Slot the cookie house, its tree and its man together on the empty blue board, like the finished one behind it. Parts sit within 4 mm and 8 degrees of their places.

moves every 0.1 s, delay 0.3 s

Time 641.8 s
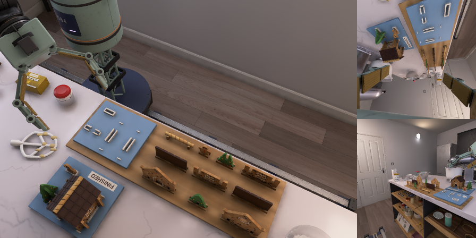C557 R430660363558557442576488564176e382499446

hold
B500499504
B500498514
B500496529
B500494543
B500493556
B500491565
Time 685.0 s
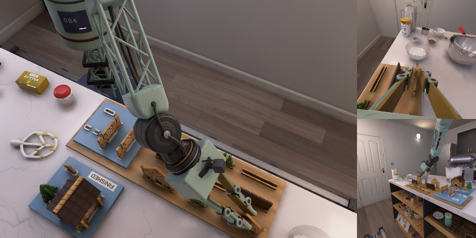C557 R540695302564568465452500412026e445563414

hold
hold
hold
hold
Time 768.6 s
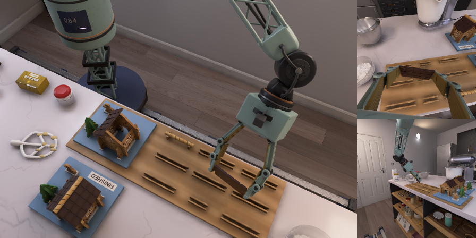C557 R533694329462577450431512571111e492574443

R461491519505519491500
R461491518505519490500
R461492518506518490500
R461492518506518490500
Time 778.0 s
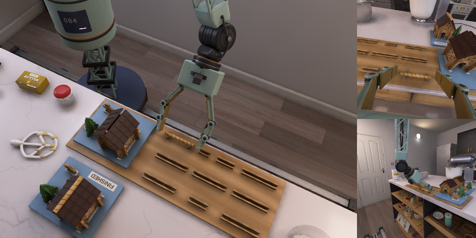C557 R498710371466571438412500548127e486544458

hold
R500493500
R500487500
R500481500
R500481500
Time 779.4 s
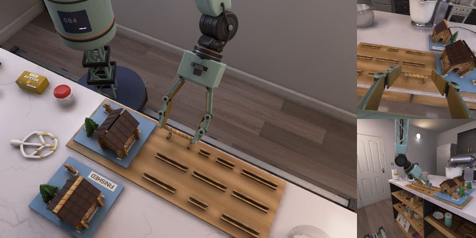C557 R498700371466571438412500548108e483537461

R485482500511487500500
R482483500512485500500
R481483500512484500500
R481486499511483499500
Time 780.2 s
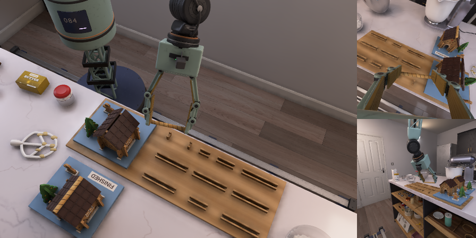C557 R488688371484583446402492517108e461517461

R479488499506481496500
R479490500504481496500
R479489499503481495500
R480491500502483496500
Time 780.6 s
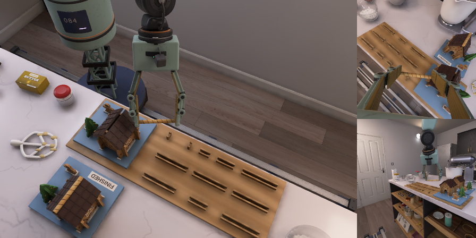C557 R480683370500589454401495490108e444507460

R482492500501485496500
R483495502500485496500
R481493500499483494500
R478492499497482493500
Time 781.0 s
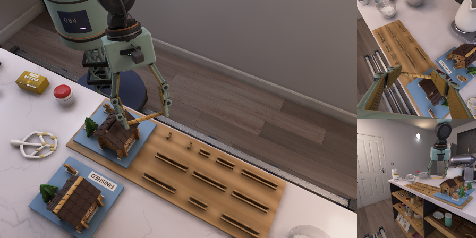C557 R472678370517590459407501463108e428501459

R477492499495482493500
R479492500494482493500
R478493500494483493500
R478495499493483493500
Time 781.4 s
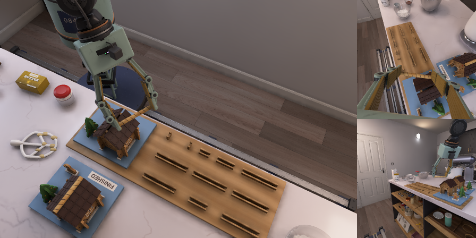C557 R464675370532588464419506442108e415499456

R479499499491484493500
R480503500491486493500
R483508499491488494500
R487513499493491495500
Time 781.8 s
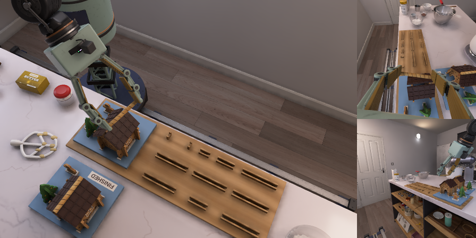C557 R455671370549580466436506423108e402499452

R493516500
R497514500499499499500
R500508500
hold
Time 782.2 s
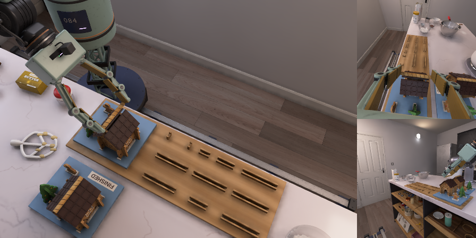C557 R448674370561571466451500413108e391504443

hold
hold
hold
hold
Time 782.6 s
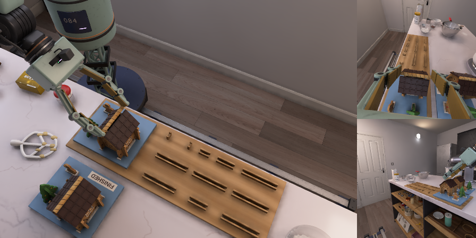C557 R447678370562570466452500412108e390508439

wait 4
R501501501
R502503502
R501504501
R500504500
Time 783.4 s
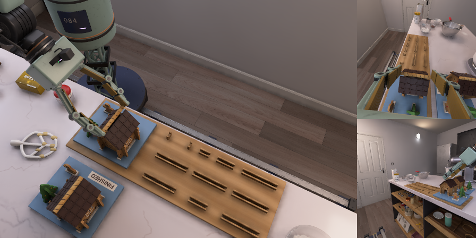C557 R447678370562571466452500412108e391507439

R500504500
R500504500
hold
hold
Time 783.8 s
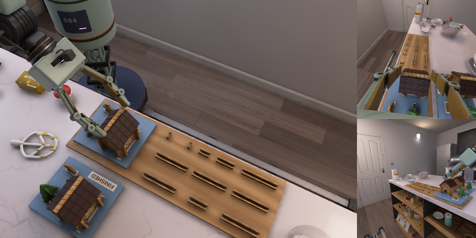C557 R448679370562571466452500412108e391508439

hold
hold
R500500500499500500540
R500500500499500500540
R500500500500500500540
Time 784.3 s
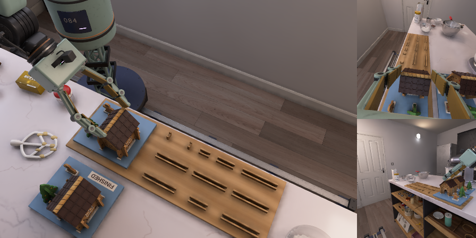C557 R448680370562571466452500412108e391509438

R500500500501501500540
R500500500500500500540
R500500500500500500537
hold
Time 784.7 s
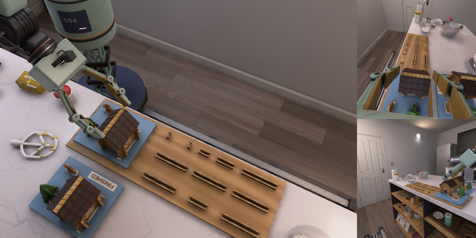C557 R448680370562570466452499412125e391509438

hold
R500497500
R500489500
R499480501
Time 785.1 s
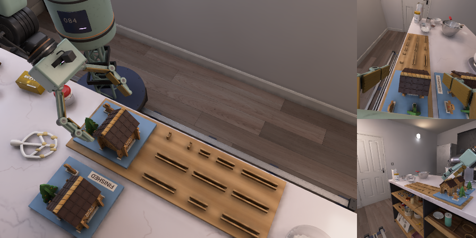C557 R448680370562571466452500412176e391509438

R498475502
R494471503
R490466506
R485461509
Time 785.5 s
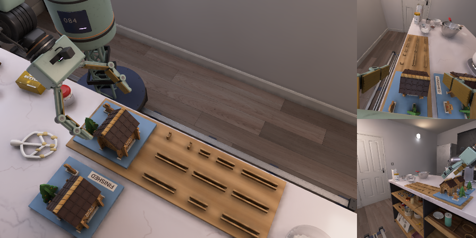C557 R447676370562570466452500412176e391506441

R482461510
R481464510
R484469509
R487476508
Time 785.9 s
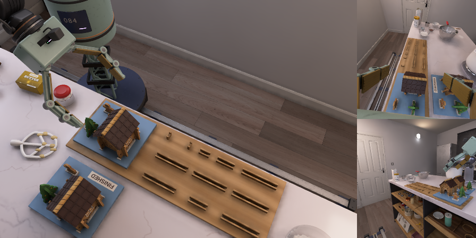C557 R444662373562571465452499413176e387496453

R491484505
R495490503
R498495501
hold
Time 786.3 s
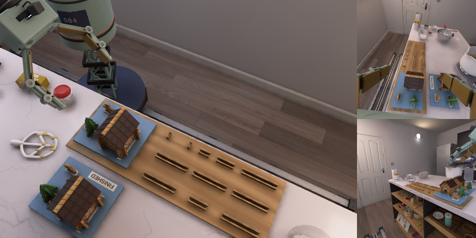C557 R437649376562571465451499413176e383488466

hold
hold
hold
hold
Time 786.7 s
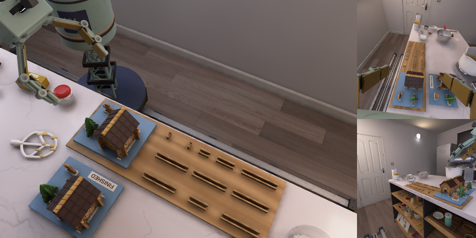C557 R435646377562571466452500412176e382486469

hold
hold
hold
hold
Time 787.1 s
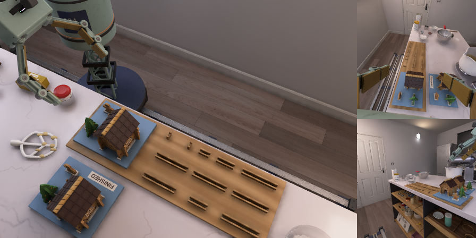C557 R435646377562571466452500412176e381486468

hold
hold
hold
hold
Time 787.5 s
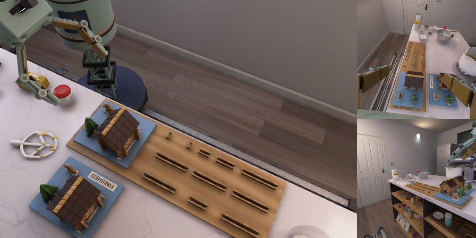C557 R435646377562571466452500412176e381486468

done
